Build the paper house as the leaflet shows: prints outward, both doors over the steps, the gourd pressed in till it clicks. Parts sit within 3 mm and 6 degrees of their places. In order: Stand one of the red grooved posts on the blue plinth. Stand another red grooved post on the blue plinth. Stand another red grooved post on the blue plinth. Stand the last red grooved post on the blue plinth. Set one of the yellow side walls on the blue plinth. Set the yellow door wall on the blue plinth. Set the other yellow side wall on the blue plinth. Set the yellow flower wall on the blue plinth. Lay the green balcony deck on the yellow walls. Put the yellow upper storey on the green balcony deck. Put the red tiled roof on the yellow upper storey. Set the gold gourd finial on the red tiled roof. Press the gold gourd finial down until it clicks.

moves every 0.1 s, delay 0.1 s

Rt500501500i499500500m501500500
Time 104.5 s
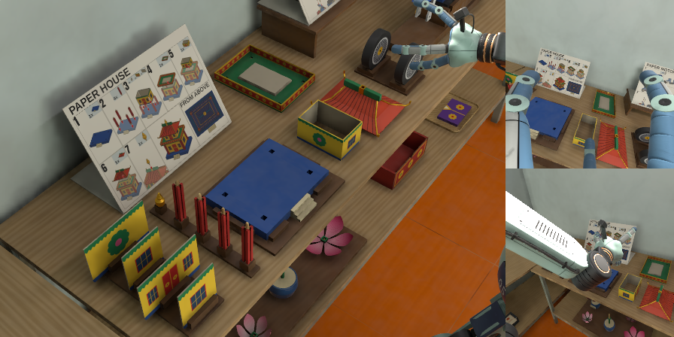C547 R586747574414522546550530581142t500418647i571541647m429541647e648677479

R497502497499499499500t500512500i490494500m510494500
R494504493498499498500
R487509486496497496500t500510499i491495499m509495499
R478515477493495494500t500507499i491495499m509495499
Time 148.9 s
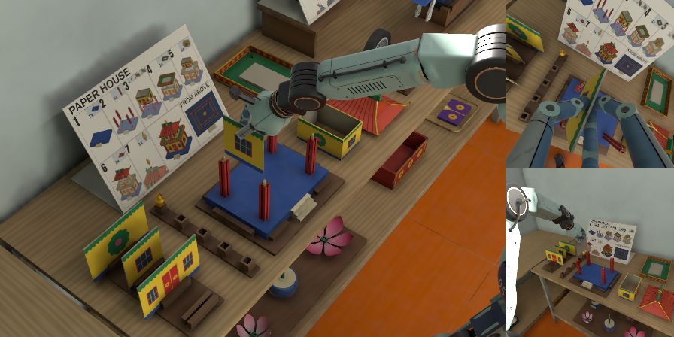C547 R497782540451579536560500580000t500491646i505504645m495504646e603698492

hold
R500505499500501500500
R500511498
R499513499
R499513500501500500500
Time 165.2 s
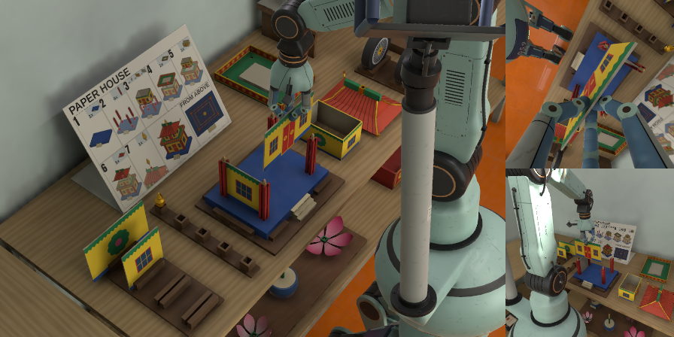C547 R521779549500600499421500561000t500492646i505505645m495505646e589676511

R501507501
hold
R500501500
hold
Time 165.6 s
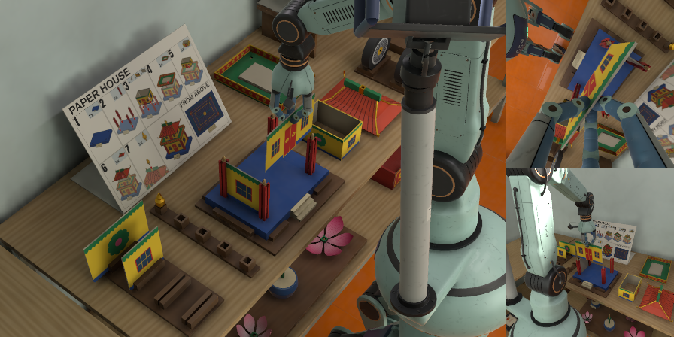C547 R522781549500600500421500561000t500492646i505505645m495505646e588676512

hold
R500505501499501499500
R501511501
R500513501499501499500
R500513501
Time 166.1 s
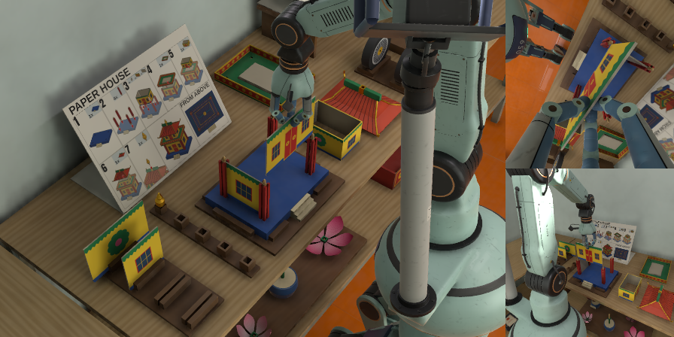C547 R522784550501600499421502562000t500492646i505505645m495505646e586677513

R501514500
R500514500
R500517500
R500522500
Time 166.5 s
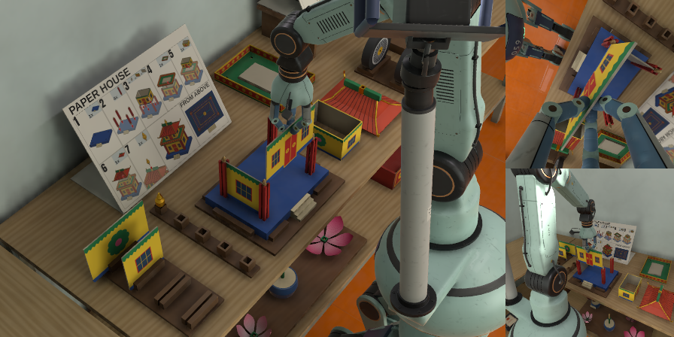C547 R522791550501600498422502562000t500492646i505505645m495505646e582677515

R500528500
R500532500
R500533500
R500533500
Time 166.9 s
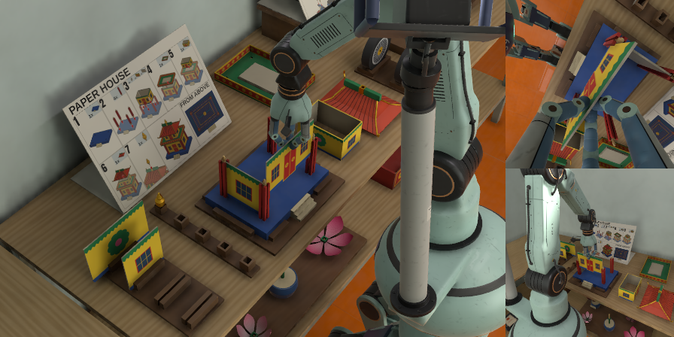C547 R522805550502600498422502562000t500492646i505505645m495505646e574680520

R500531499
R500526499
R500519500
R500513500
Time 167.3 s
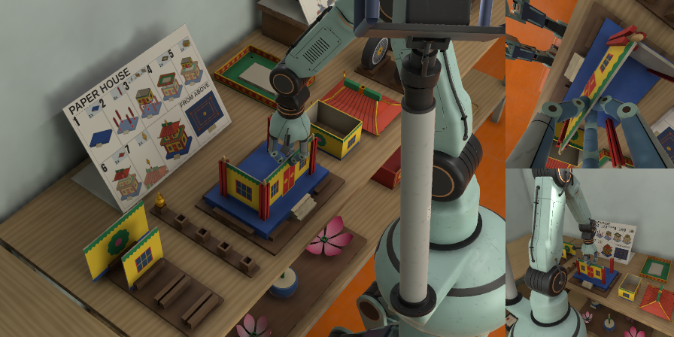C547 R522816550502600498422502562000t500492646i505505645m495505646e566683525

R500507500
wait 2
Rt500514492i485490489m515490489
Rt500499500i499500500m501500500
Rt500498500i502501500m498501500
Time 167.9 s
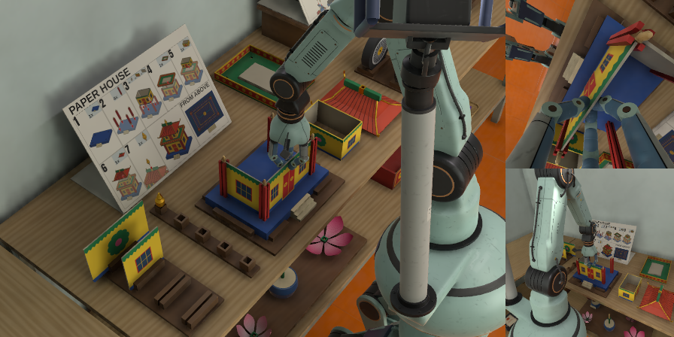C547 R522818550501600499422502562000t500492646i506505645m495505646e565684526

Rt500496500i503502500m497502500
Rt500494500i504502500m495502500
Rt500494499i505501500m494502500
Rt500497500i504501501
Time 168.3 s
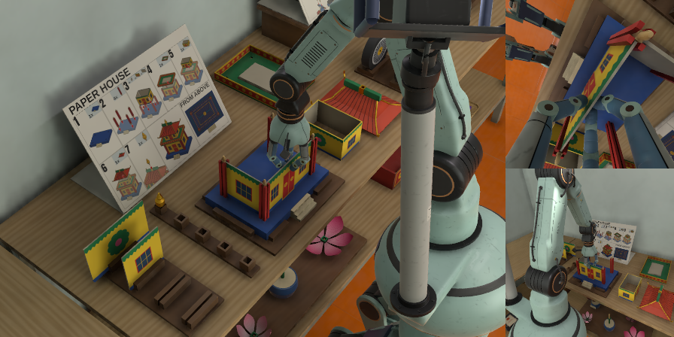C547 R522818550501600498422502562009t500486647i509508645m491508646e565684526

Ri503500501m497500500
hold
hold
hold
R500496500t500488500i511506500m489506500
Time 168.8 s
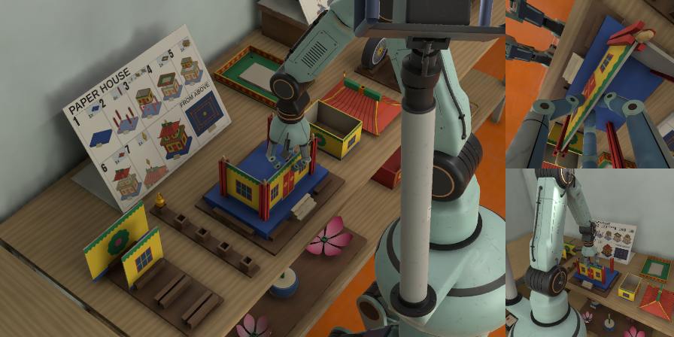C547 R522818550501600498422502562015t500484647i513508646m487508646e565684526

R500491500t500487500i512507500m488507500
R500486500
R500482500
R497481498
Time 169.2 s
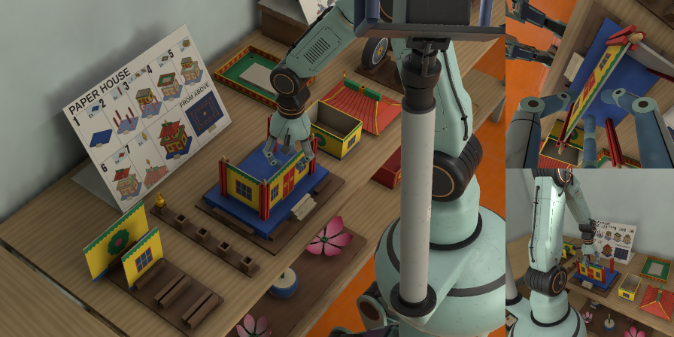C547 R522812550501600499422502562041t500471647i524514646m476514646e569682523

R492483494
R481487487
R469490480
R459492474
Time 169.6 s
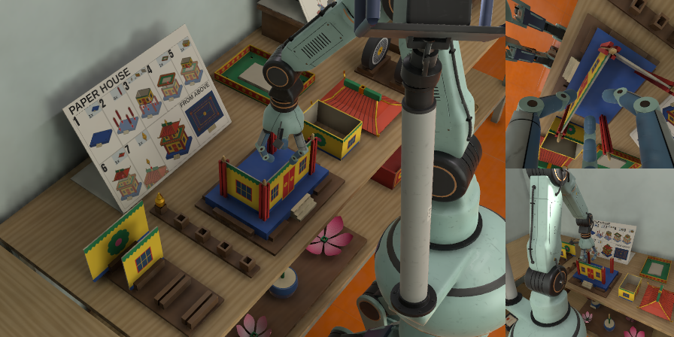C547 R516806546501600499422502562042t500471647i525514646m475515646e571681521

R453494469499499500500
R450497467
R450499467499500500500
R449501466499500499500
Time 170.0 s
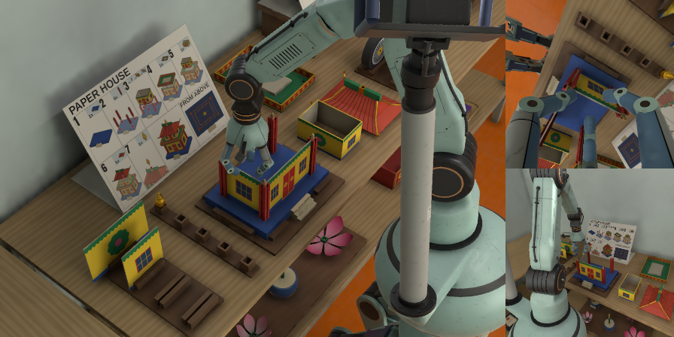C547 R496804532502600499421503561042t500471647i525514646m475515646e561684520

R449502467
R450503467
R449504467
R449505467499500500500
